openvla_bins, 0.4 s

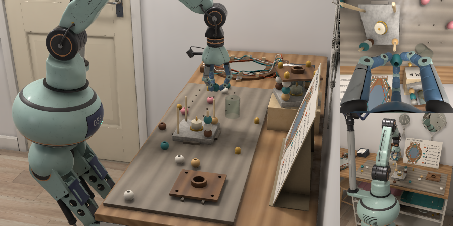R 159 -94 1825, 3 91 42, 72 -31 62, 22, tips 0 -19 146, 17 9 146, -17 10 146. Base. Camera 1640, -3 -91 -42

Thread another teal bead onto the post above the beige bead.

126 129 125 128 128 128 14 128 128 128 128 129 127 128 127 128 128 128 128
